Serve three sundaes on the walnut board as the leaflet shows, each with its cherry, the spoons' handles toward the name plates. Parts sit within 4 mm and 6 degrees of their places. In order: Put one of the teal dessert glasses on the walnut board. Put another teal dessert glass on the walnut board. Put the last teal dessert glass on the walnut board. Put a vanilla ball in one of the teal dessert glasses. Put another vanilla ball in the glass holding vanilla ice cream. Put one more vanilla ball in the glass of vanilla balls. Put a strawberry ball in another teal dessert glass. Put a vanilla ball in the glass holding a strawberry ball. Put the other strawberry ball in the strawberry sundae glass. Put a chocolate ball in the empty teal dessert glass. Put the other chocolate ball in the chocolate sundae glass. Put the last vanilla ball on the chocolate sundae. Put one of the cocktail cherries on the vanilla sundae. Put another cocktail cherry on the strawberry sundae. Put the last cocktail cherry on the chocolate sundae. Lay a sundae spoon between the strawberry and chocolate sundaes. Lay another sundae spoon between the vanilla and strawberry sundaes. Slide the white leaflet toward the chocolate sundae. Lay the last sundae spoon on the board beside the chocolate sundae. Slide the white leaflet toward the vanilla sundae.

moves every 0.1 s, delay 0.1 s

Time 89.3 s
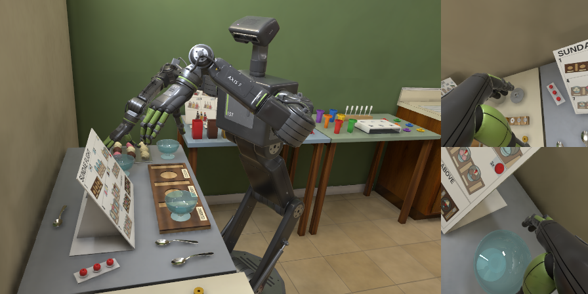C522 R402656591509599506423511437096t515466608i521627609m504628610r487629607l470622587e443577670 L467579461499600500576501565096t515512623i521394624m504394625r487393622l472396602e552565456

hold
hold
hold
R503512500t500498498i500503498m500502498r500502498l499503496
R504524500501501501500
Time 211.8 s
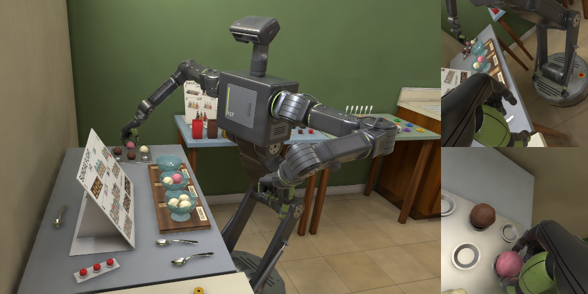C522 R392673660509600500400509497025t515519625i515574626m507543574r490540566l479539559e465573687 L548623447500600499528499404029t515483624i516423625m506456574r490460566l479461559e612571464

Rt501512498i501488498l501500497
R500498500i501489498m500500497r500500497
R500490500t500512498i501487498m500500497r500500497l501501497
R501481499m500500497
R504470492500499500500m500500497r500500497l500500498
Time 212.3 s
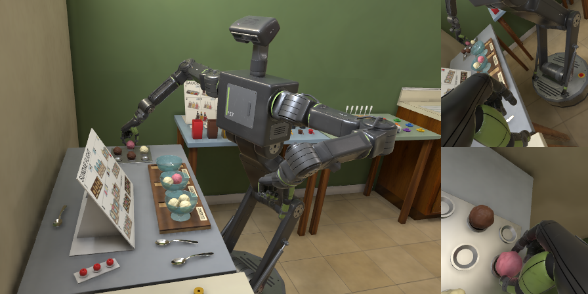C522 R392670660509600500400509497023t515520624i515572626m507544569r490540561l479539555e465573687 L548623447500600499528499404029t515483624i516423625m506456574r490460566l479461559e612571464

R509464482500498500500m500500497r500501497l500500498e520495508
R516468465500496499500
R522477451500494499500i502488497m500500497r500501498l500501498
R524483444500493499500
R525485443500493499500
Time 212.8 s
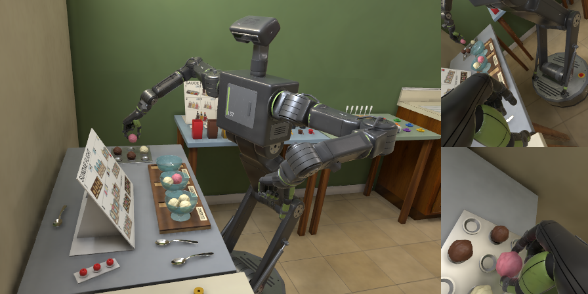C522 R399657647509600501401509491023t515520624i515572626m507544566r490541558l479540553e472570690 L548623447500600499528499404029t515483624i516423625m506456574r490460566l479461559e612571464

R525485443500493499500m500501498r500501499l500501499e487506495
R525485443500493498500e482508494
R526486443500493498500e475508489
R527488444500493499500m500501500r499501499l500501499
R528490445500493499500
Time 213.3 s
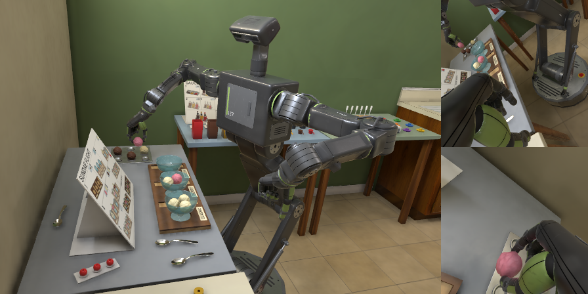C522 R413648616511599502403511479023t515520624i515572625m507545563r490542557l478541551e464573686 L548623447500600499528499404029t515483624i516423625m506456574r490460566l479461559e612571464

R528489445500493499500
R529491445500493498500
R531493445500493498500
R532495445500493499500e452509448
R533497446500493499500e455508438
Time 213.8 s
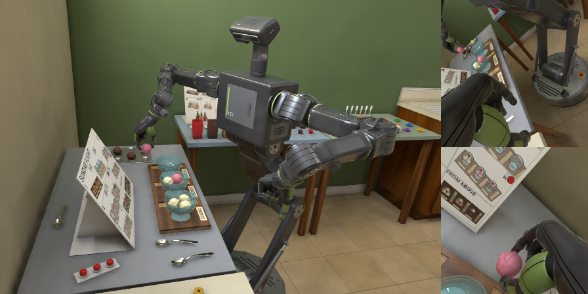C522 R431643584512599505407513465024t515520624i515572625m507545563r489543556l478542551e442578670 L548623447500600499528499404029t515483624i516423625m506456574r490460566l479461559e612571464

R534498447500493499500e460507432
R535499448500493499500
R537500449501492499500
R540502451501492498500
R542505457500492499500e494512426
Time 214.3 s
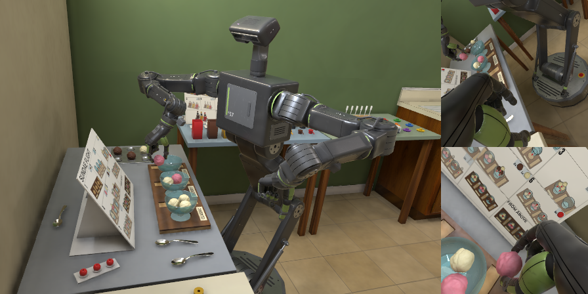C522 R450643556513599508413515453024t515520624i515572625m507545563r489543556l478542551e423583633 L548623447500600499528499404029t515483624i516423625m506456574r490460566l479461559e612571464

R545509464500492499500e500513433
R541511481500494499500e505514450
R532512496500496499500e506514470
R518508503499497499500
Rt502513498i501489498
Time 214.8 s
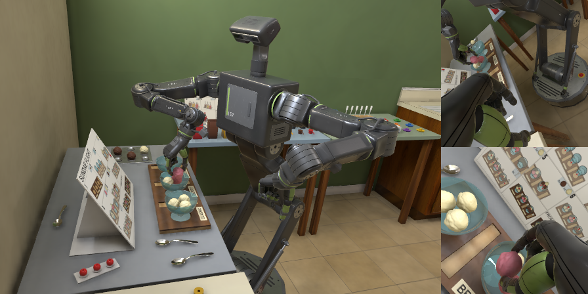C522 R469648544513599510418516445024t515520624i515572625m507545563r489543556l478542551e423590602 L548623446500600499528500404029t515483624i516423625m506456574r490460566l479461559e612571464

hold
R500499501
hold
hold
hold
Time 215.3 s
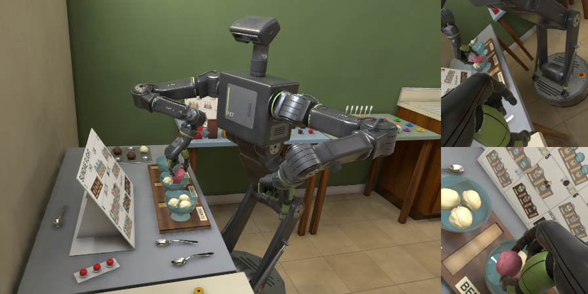C522 R470649545514599509419517444024t516520625i515572625m507545563r489543556l478542551e423591602 L548623447500600499528500404029t515483624i516423625m506456574r490460566l479461559e612571464

R500499503
hold
hold
hold
R500509501
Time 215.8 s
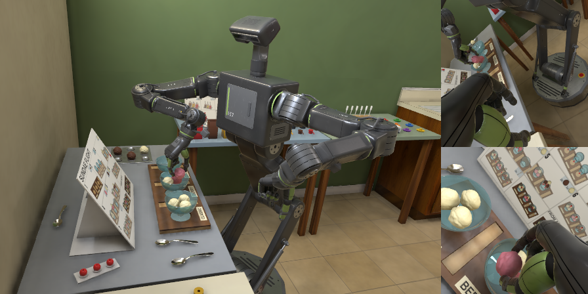C522 R470649545514599509419517444024t516520625i515572625m507545563r489543556l478542551e423591602 L548623447500600499528500404029t515483624i516423625m506456574r490460566l479461559e612571464

R500519501
R500524502
R499522502500500500500
R499517502
R499511502e501503500
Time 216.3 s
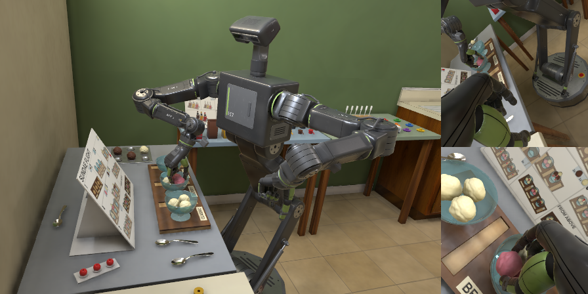C522 R470659545514599510419517444024t516520625i515572625m507545563r489543556l478542551e425596603 L548623447500600499528500404029t515483624i516423625m506456574r490460566l479461559e612571464

R500506502t500512498
hold
hold
Rt500509498i501491498
Rt500503500i500497500
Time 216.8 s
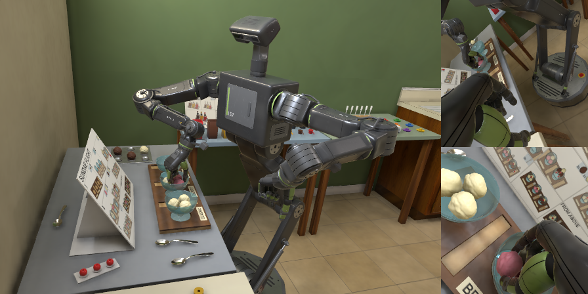C522 R470661545514599510419517444024t515520625i515572625m507545563r489543556l478542551e425597603 L548623447500600499528500404029t515483624i516423625m506456574r490460566l479461559e612571464

Rt500499500i500501500
Rt500497500i500503500
Rt500496500i500504500
Rt501497500
Ri500502500
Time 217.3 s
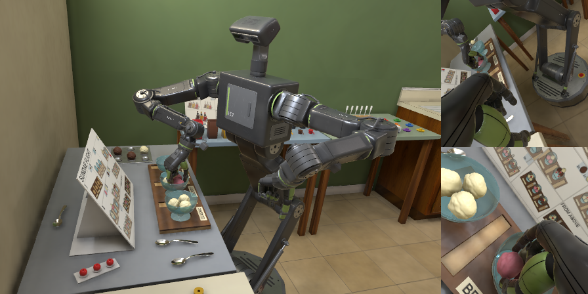C522 R470661545514599510419517444028t514517625i515576625m507545563r489543556l478542551e425597603 L548623447500600499528500404029t515483624i516423625m506456574r490460566l479461559e612571464

Rt501497500
R501498501
R501491501t501497500
R500482501t501497500
R495473504499501500500
R487469510499502500500t500501500m500499505r500498503l500499501
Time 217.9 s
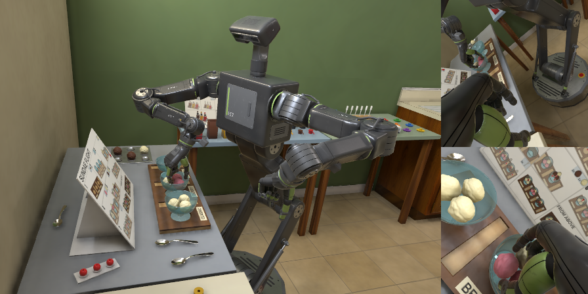C522 R470657545514599510419517444032t515514624i515577625m507545563r489543556l478542551e424596603 L548623447500600499528500404029t515483624i516423625m506456574r490460566l479461559e612571464

R470477520498503500500m500499506r500498506l501498505
R457489529497505499500m500500506r501498506l501498504e497481566
R451497536496506499500t499502500m500500506r500500503l501499506e504481579
R452499539495505499500m500499505r500500502e515484579
R454499540495505499500t500501500r500500502l500499504e523485577
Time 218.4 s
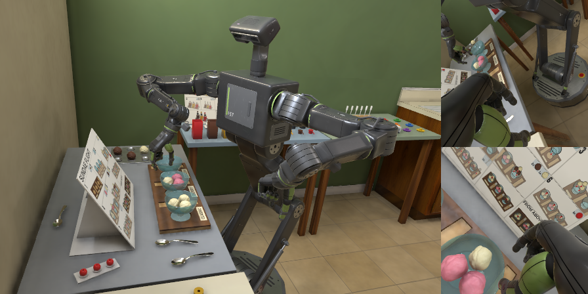C522 R450649558516599503415515449030t515516624i515577625m507544571r490540562l479540557e423586629 L548623447500600499528500404029t515483624i516423625m506456574r490460566l479461559e612571464

R456499542495505499500r500500502l500500502
R458499545496506500500r500500502l500500501
R460499547496506500500r500500502
R463500548496505500500m499500501
R465502550495505500500
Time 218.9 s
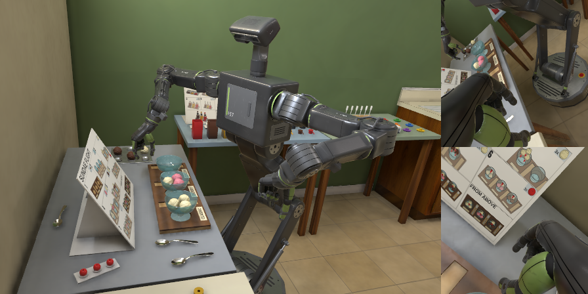C522 R427649580517598494411513457029t515516624i515577625m507543574r490540565l478539559e439579666 L548623447500600499528500404029t515483624i516423625m506456574r490460566l479461559e612571464

R468505552495506500500
R471507554495506500500
R474510554496505499500e533493522
R475512554496505500500
R477514553495505500500
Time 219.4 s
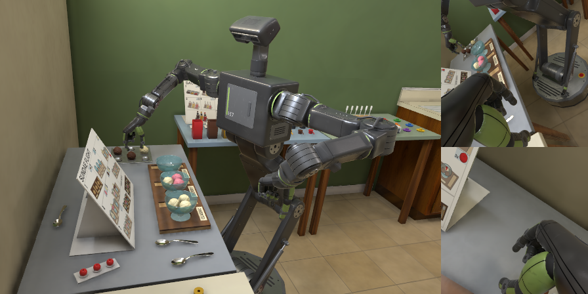C522 R411653607517597484407511464029t515516624i515577625m506543574r490540566l478539559e460573684 L548623447500600499528499404029t515483624i516423625m506456574r490460566l479461559e612571464

R481516551496505500500
R485513543497505501500
R489510533498503501500
R494505519499502500500
hold
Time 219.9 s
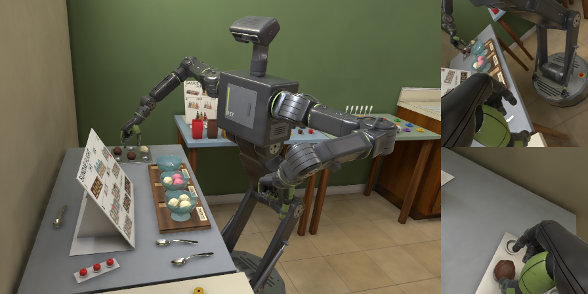C522 R402660629516596476405508471029t515516624i515577625m506543574r490540566l478539559e466569687 L548623447500600499528499404029t515483624i516423625m506456574r490460566l479461559e612571464

hold
hold
hold
hold
R501499499
hold
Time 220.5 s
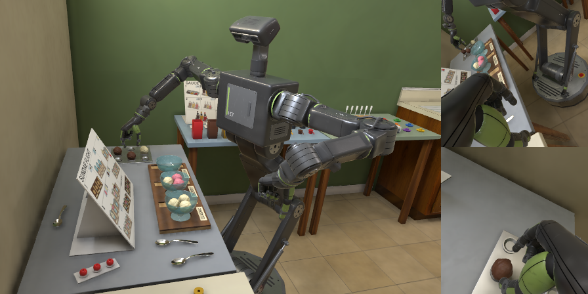C522 R401660629516596476404509472029t515516624i515577625m506543574r490540566l478539559e466569687 L548623447500600499528499404029t515483624i516423625m506456574r490460566l479461559e612571464

R500499499
hold
hold
R500510500t500495500i500505500
R500520500499499500500
R500525500
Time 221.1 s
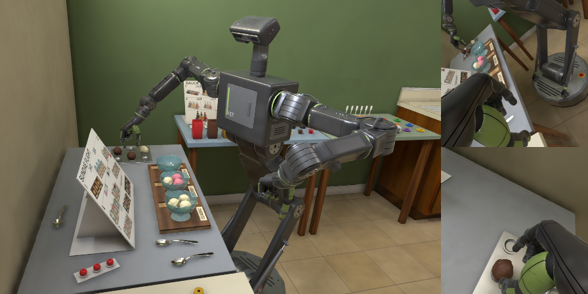C522 R401662629516596476404509472030t515516624i515578625m506543574r490540566l478539559e465569687 L548623447500600499528499404029t515483624i516423625m506456574r490460566l479461559e612571464

R500523501i500501500
R500518500
R500512500
R500505501
hold
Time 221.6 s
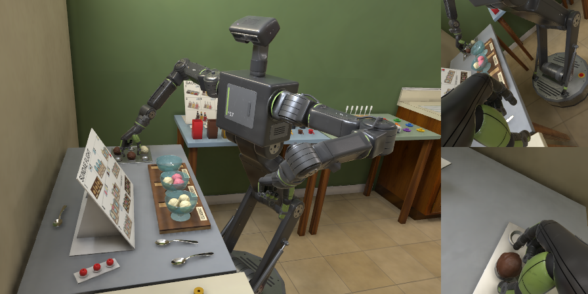C522 R401673628516596475405509471036t515512624i515582625m506543574r490540566l478539559e459573683 L548623447500600499528499404029t515483624i516423625m506456574r490460566l479461559e612571464

hold
hold
hold
R499499500
hold
hold
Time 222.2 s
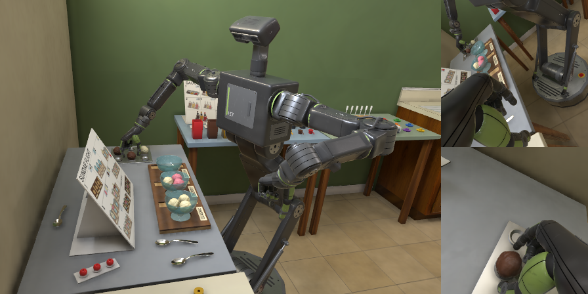C522 R401673629516596476405508471036t515512624i515582625m506543574r490540566l478539559e459573683 L548623447500600499528499404029t515483624i516423625m506456574r490460566l479461559e612571464

hold
Rt500505500i500495500
hold
Rt500505500i500495500
Rt500504500i500495500
Rt500504500i500495500
Rt500504500i500494500
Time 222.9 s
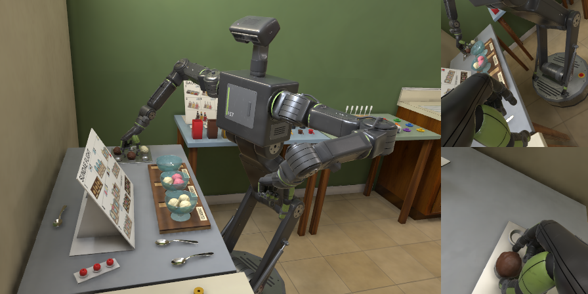C522 R401673629516596476405508471028t515517624i515576626m506543574r490540566l478539559e459573683 L548623447500600499528499404029t515483624i516423625m506456574r490460566l479461559e612571464

Rt500499500i500494500
Rt500501500i500498500
Rt501506499i501495499m500500499r500500499
Rt501512498i501492498m501500497r500500497l501500497
Rt501514498i501489498
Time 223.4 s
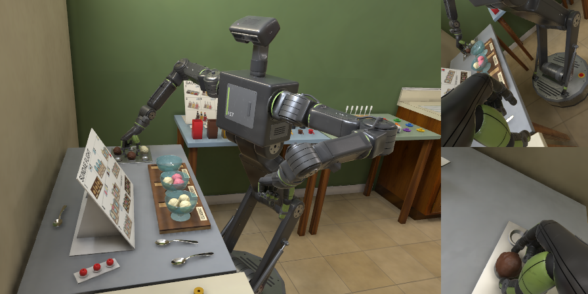C522 R401673629516596476405508471025t515517625i515572626m506543574r490540566l478539559e459573683 L548623447500600499528499404029t515483624i516423625m506456574r490460566l479461559e612571464

Rt501512498i501489498m500500497r500500497
R501494500t501513498i501488498m500500497r500500497l501501498
R501486500m500500497l501501498e510499506
R502475498500497500500m500500497r500500497l500500498
R503464493500491500500m500500497l500500498
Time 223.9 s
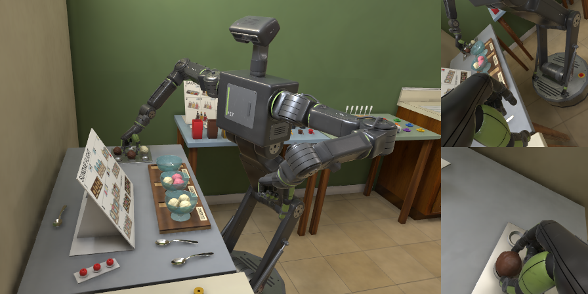C522 R401671629516596476405508471023t515519624i515572626m506543569r490540561l479540555e460572684 L548623447500600499528499404029t515483624i516423625m506456574r490460566l479461559e612571464

R507463488501484499500m500500497r500501497l500500498
R509469482501478499500
R510475478500474499500m500500497r500501498l500501498
R510480477500473499500
R511482477500473499500
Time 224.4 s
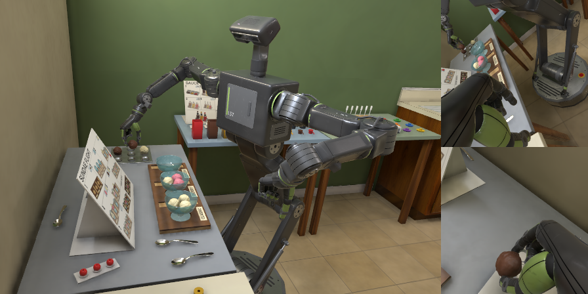C522 R405654622523596483418510443023t515519624i515572626m506543565r490541557l479540552e465570687 L548623447500600499528499404029t515483624i516423625m506456574r490460566l479461559e612571464

R512483478500473499500m500502499r499501499l500501499
R514485480501473499500
R515487480501473499500
R518489480501473499500
R519491480500473499500
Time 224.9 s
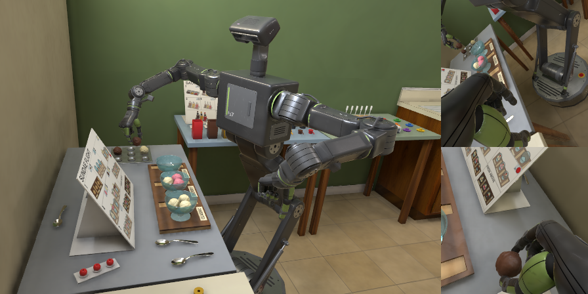C522 R412646611529596498456512411024t515519624i515572626m506545563r490542556l478542551e459573683 L548623447500600499528499404029t515483624i516423625m506456574r490460566l479461559e612571464

R521493481500473499500
R523495482501473500500
R525498483501474500500
R526500485501474500500
R527501487501474500500
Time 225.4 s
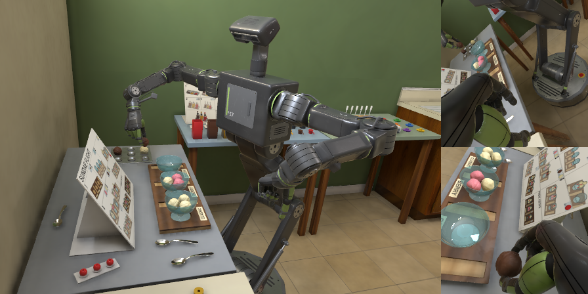C522 R424643602526595514504513401024t515519624i515572626m506545563r490542556l478542551e450575677 L548623447500600499528499404029t515483624i516423625m506456574r490460566l479461559e612571464

R528502489501473500500
R529503490501473500500
R529504492501473500500
R529505494501474500500
R530505495500474500500
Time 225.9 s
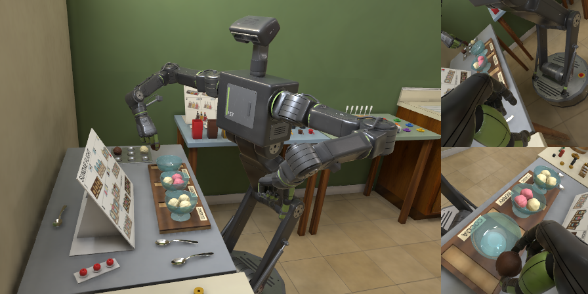C522 R438645597515595527551515416024t515519624i515572626m506545563r490542556l478542551e443577670 L548623447500600499528499404029t515483624i516423625m506456574r490460566l479461559e612571464

R530505497500474501500e486503484
R529506498501474501500e485501482
R527506499501476501500e487503483
R522505499500481500500
R515503500500488500500
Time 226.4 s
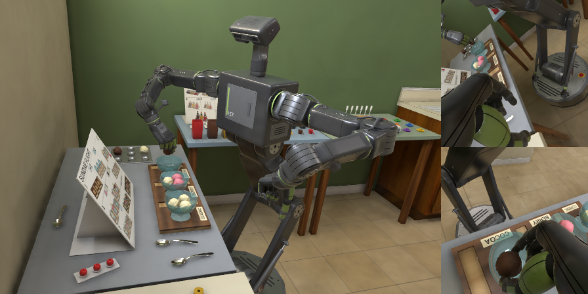C522 R453648595499595532584518449024t515519624i515572626m506545563r490542556l478542551e435579661 L548623447500600499528499404029t515483624i516423625m506456574r490460566l479461559e612571464

R507501501500494500500
hold
hold
hold
hold
R500509500498501496500
